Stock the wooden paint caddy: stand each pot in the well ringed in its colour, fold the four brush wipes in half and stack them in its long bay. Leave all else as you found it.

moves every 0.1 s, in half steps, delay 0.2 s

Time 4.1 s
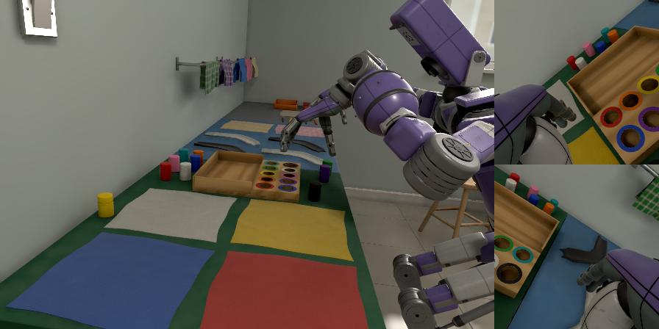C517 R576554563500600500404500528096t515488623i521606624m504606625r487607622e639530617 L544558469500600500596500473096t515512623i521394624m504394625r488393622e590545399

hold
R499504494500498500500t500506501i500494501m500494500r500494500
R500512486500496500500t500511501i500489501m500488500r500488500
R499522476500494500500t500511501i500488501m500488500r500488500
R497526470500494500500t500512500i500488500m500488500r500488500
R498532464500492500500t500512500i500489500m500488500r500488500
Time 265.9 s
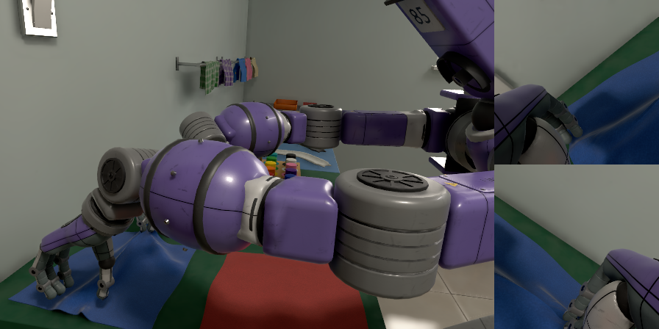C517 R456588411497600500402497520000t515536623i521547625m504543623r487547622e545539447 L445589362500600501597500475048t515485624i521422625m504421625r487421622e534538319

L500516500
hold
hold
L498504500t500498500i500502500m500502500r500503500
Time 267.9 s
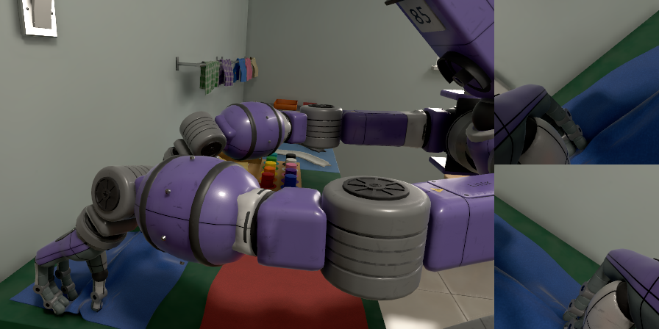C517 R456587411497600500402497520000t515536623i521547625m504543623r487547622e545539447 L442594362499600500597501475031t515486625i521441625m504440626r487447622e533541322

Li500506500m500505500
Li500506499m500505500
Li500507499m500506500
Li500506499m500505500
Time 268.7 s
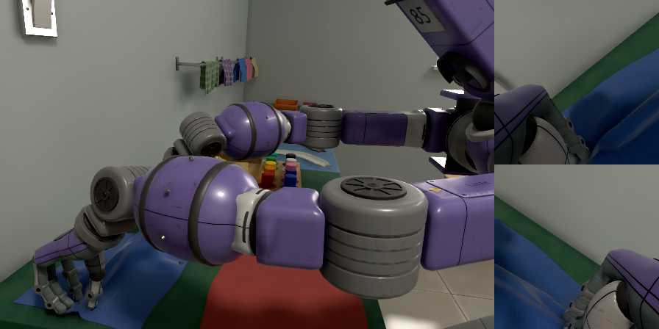C517 R456587411497600500402497520000t515536623i521547625m504543623r487547622e545539448 L442594363498600500597502475009t515477624i521455624m504452625r487453621e533541323

hold
Lt505459480i497521487m500511494
Lt505459480
hold
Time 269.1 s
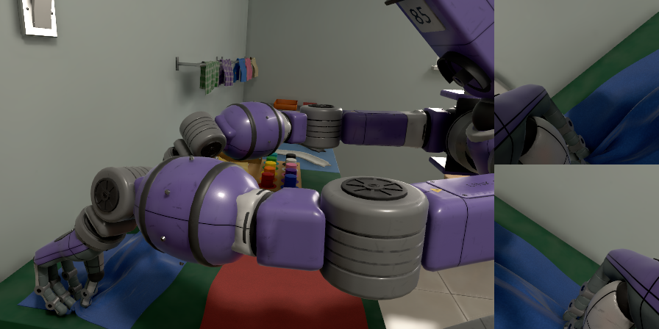C517 R456587411497600500402497520000t515536623i521547625m504543623r487547622e545539447 L442594363498600500597502475000t516469623i521455624m505454624r487453621e533541323

hold
R498498500 L500498500t505459479
R498492500 L500490498500502500500e498488496
R500486500500502500500 L498478498
R502482500 L500466498500502500500
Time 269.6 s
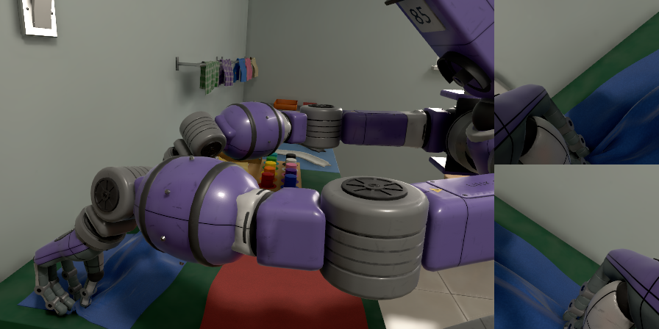C517 R456587411497600500402497520000t515536623i521547625m504543623r487547622e545539447 L442594362498600500597502475000t516469623i521454624m504455624r487453621e533541323

R500474502500502500500 L500456500
R500470502e498478496 L500452498502502500500
R500466500500502498500e503474494 L500446498
R502462500 L502442498500502500500
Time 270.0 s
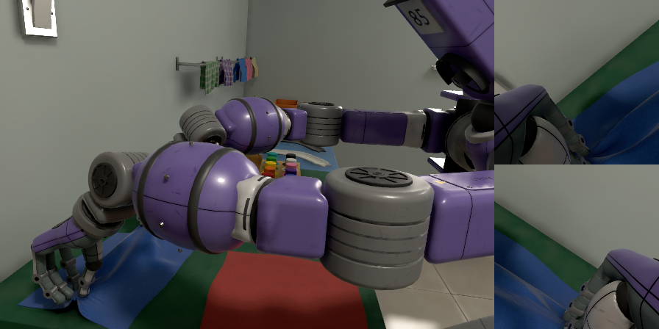C517 R456584411497600500402497521000t515536623i521547625m504543623r487547622e544538448 L442588362498600500596502474000t516468623i521454624m504455624r487453621e533537322

R502458500 L504444500
R502452502 L504442500
R502450502 L506442501
R503450506 L508446503
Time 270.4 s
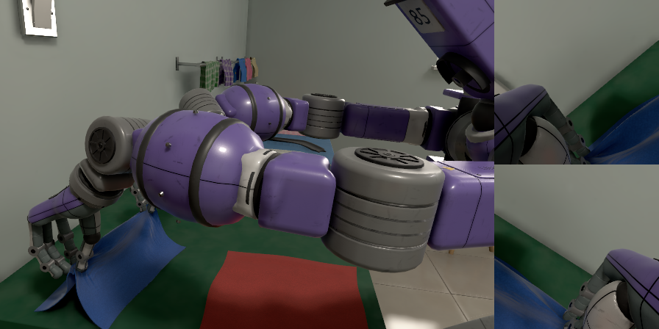C517 R456576411498600501403498522000t515536623i521547625m504543623r487547622e545533447 L442577362498600501596502473000t516468623i521454624m504455624r487453621e533533321

R505454511 L509450509
R506456517500498500500 L512456516
R509466525500496498500 L515464524500498498500
R512470532500496500500 L519470530500496498500e504476504
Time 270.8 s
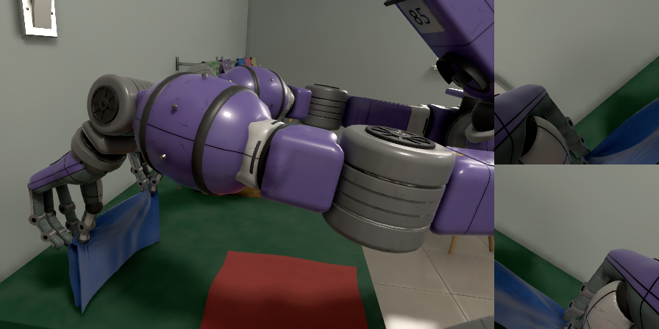C517 R456567412498600501403498522000t515536623i521547625m504543623r487547622e545528447 L443567362498600501596502473000t516468623i521454624m504455624r487453621e534528321

R516476540500496500500 L522476539500496500500e504478502
R519482546500496500500e512488556 L527480543498496500500e500480502
R519484548500494500500 L527484547498496500500e501482508
R519484548500494500500 L527482549500496500500e499484510
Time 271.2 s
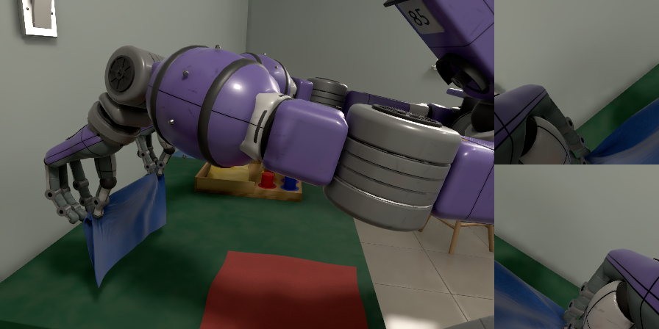C517 R459559418498600501402498520000t515536623i521547625m504543624r487547622e546525455 L447559369498600501597502475000t516468623i521454624m504455624r487453621e534523322

R519488548 L527490545500494498500e498490514
R517486548500496498500 L525486545e500488514
R517488544500496498500 L523488543500496500500
R515488542500496500500 L521488541500496500500
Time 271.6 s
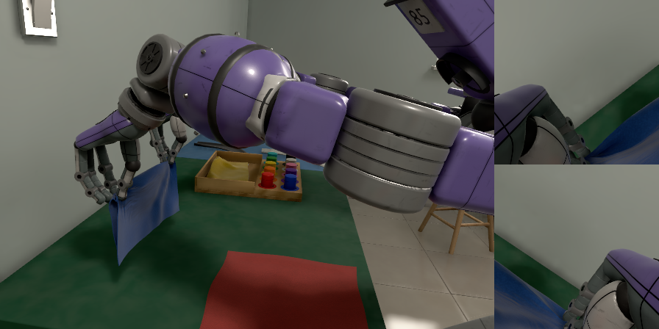C517 R463556428498600501401498516000t515536623i521547625m504543624r487547622e549524466 L453556378498600500598502478000t516468623i521454624m504455624r487453621e534520324

R514490536500496500500 L520490535500496500500
R512490532 L519490530
R511492527500498498500 L515492526500498500500
R509494523500498500500 L512492521
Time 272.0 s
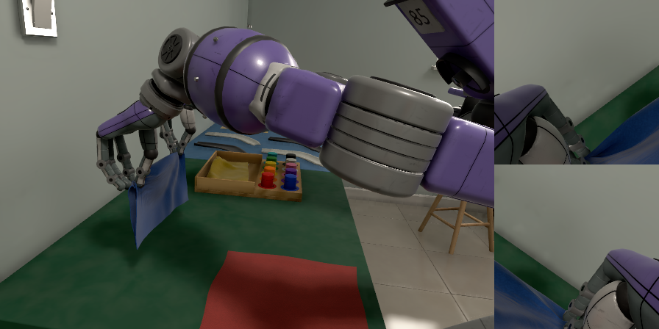C517 R466554437498600501401498513000t515536623i521547625m504543624r487547622e553523474 L457554387498600500598502481000t516468623i521454624m504455624r487453621e534518328

R506496517500498500500 L508494515500498500500
hold
L502500502
hold
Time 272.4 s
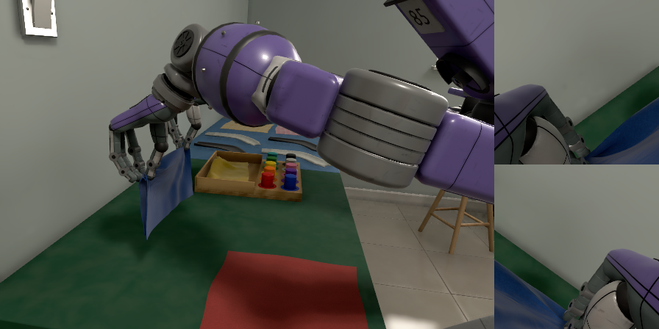C517 R468553441498600500401498512000t515536623i521547625m504544624r487547622e555523478 L460552391498600500598502482000t516468623i521454624m504455624r487453621e533517330

hold
hold
hold
hold
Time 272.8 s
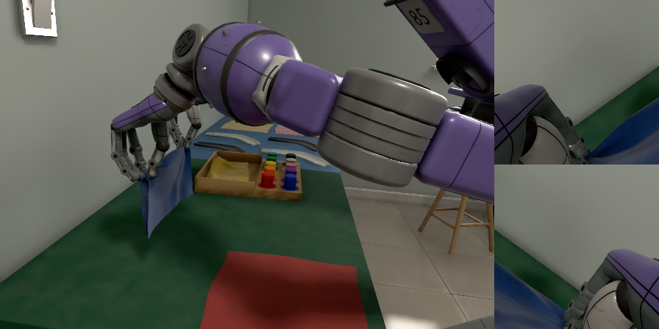C517 R468552442498600500401498512000t515536623i521547625m504544624r487547622e555523478 L460552391498600500598502482000t516468623i521454624m504455624r487453621e533517330

hold
hold
hold
hold
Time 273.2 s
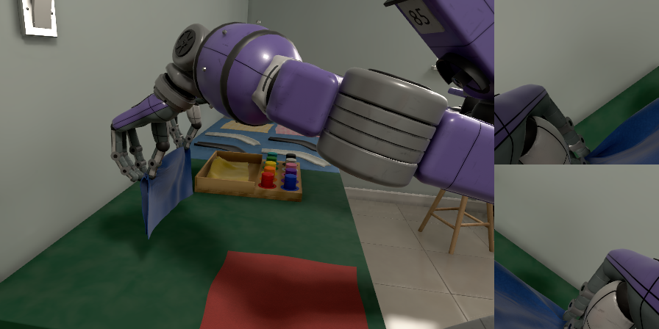C517 R468552442498600501401498512000t515536623i521547625m504544624r487547622e555523478 L460552391498600500598502482000t516468623i521454624m504455624r487453621e533517330

hold
B500498500
B500494500
B500488501
L500500502 B500482501
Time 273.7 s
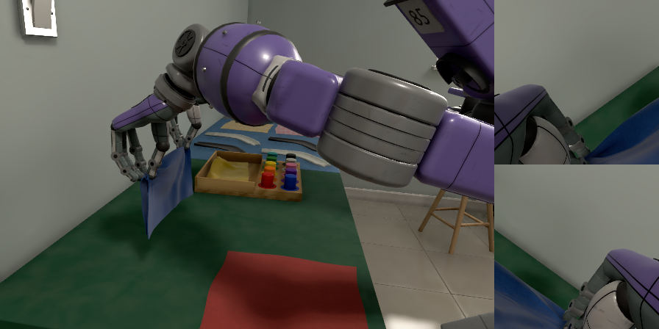C517 R468552442498600501401498512000t515536622i521547625m504544624r487547622e555523478 L460552392498600500598502482000t516468623i521454624m504455624r487453621e533517330

B499476501
B499471501
B499468501
B499465501
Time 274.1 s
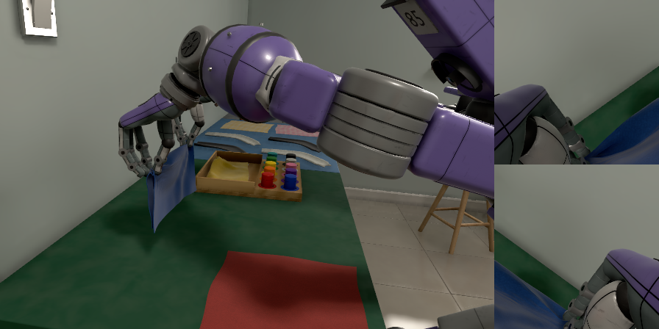C517 R469552449498600501401498512000t515536622i521547625m504544624r487547622e556523485 L461552399498600500598502483000t516468623i521454624m504455624r487453621e535517336

B499463502
B500462502
B500462502
B499462501
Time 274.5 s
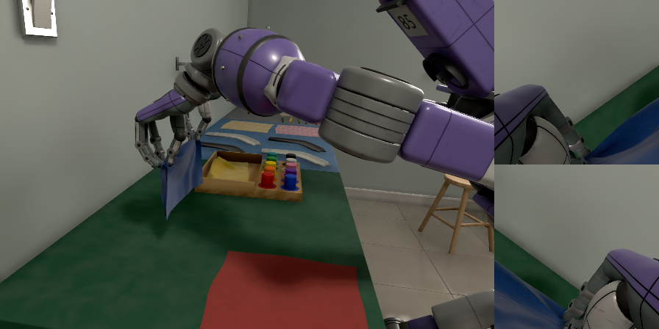C517 R472552463498600500401498511000t515536622i521547625m504544624r487547622e558523498 L464552413498600500599502483000t516468623i521454624m504455624r487453621e538517350

B499464501
B499467501
B500470502
B500473502
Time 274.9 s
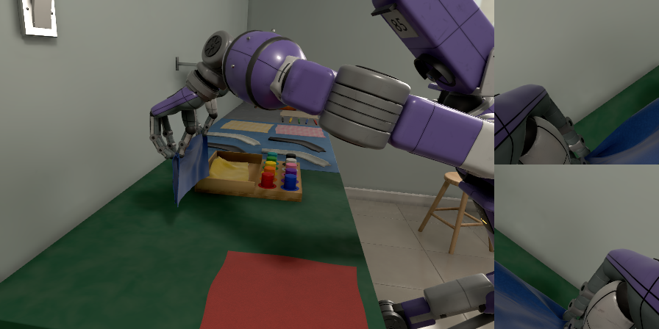C517 R474552478498600500401498511000t515536622i521547625m504544624r487547622e560523513 L467552427498600500599502483000t516468623i521454624m504455624r487453621e540517365

B500478501
B499484500
B499490500
hold
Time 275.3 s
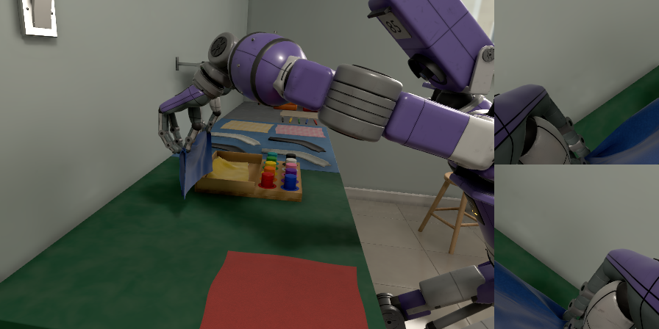C517 R476552487498600500401498510000t515536622i521547625m504544624r487547622e562523524 L468552437498600500599502484000t516468623i521454624m504455624r487453621e542517375

hold
hold
hold
hold
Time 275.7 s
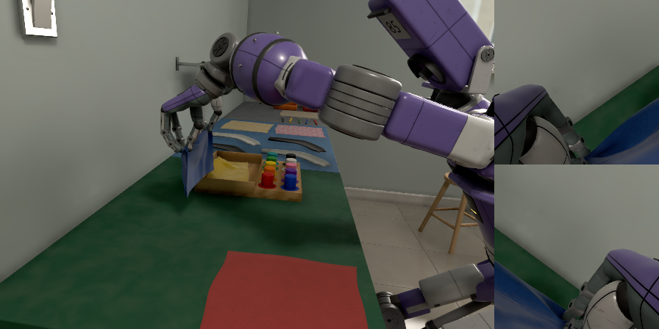C517 R476552488498600500401498510000t515536622i521547625m504544624r487547622e562523526 L469552438498600500599502484000t516468623i521454624m504455624r487453621e543517378

hold
hold
hold
hold
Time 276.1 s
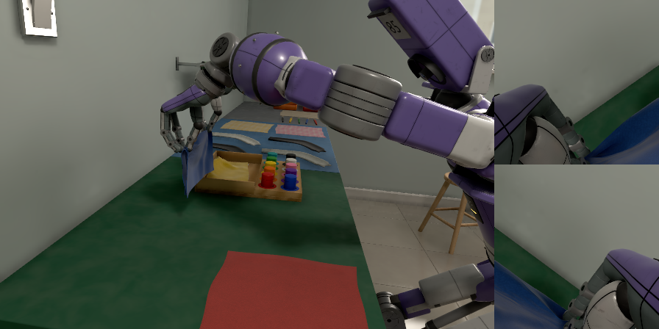C517 R476552488498600500401498510000t515536622i521547625m504544624r487547622e562523526 L469552438498600500599502484000t516468623i521454624m504455624r487453621e543517378

hold
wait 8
R507498511 L507498511
R515498524 L515494524
R523496541498500500500 L524490539498500500500
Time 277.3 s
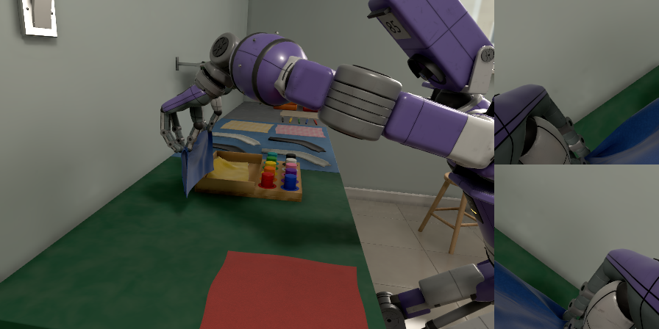C517 R476552488498600501401498510000t515536622i521547625m504544624r487547622e562523526 L469552438498600500599502484000t516468623i521454624m504455624r487453621e543517378

R529494548 L529488548
R532492556498500500500 L534488556498500500500
R537492563498500500500 L537488565498500502500
R540494569 L540486569e501476544
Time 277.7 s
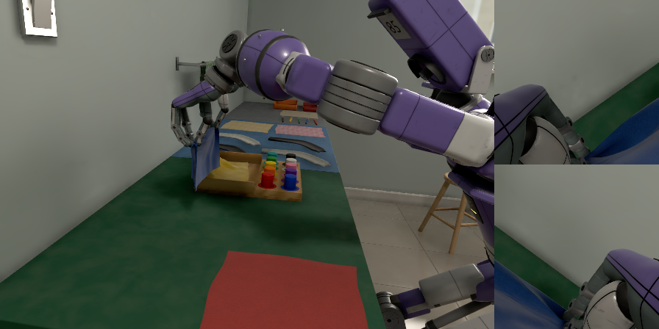C517 R481551497498600500401498510000t515536622i521547625m504544624r487547622e566524533 L474550446498600499599502484000t516468623i521454624m504455624r487453621e543515381

R540494569498498500500e548500554 L542486569498498500500
R540494569496498500500 L542486569498498500500
R538496569 L538490571496500500500
R538504573496500500500 L538494573496500500500
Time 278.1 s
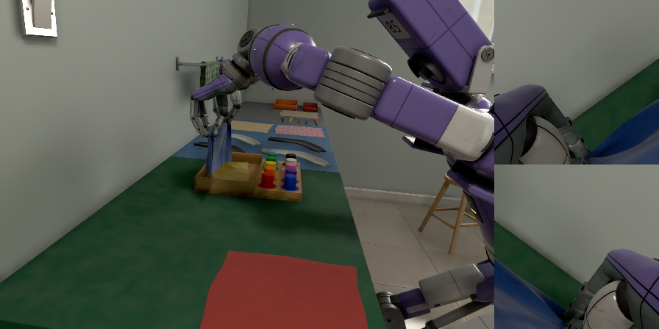C517 R489550510498600498401498510000t515536622i521547625m504544624r487547622e575525545 L482547460498600498599502485000t516468623i521454624m504455624r487453621e543511390

R536504573 L538494573
R536504571498498500500 L538494571498500500500
R533504566498498500500 L535496566498498500500
R531506564496500500500 L533496564498498502500
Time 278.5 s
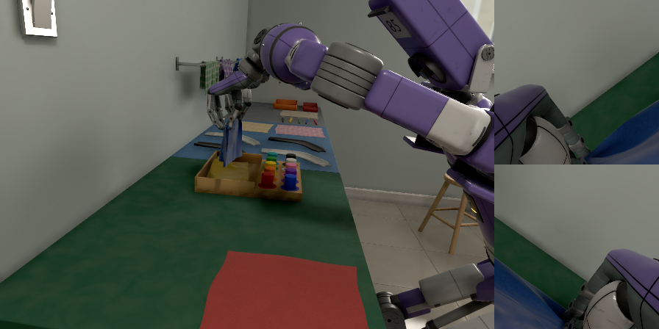C517 R496550523498600496401498510000t515536622i521547625m504544624r487547622e585528554 L489546473498600496599502485000t516468623i521454624m504455624r487453621e544509402

R528506558496500500500 L530496558498500502500
R524504551 L526496551498500500500
R521502545 L523498545498500500500
R520504539 L519498540e517494542
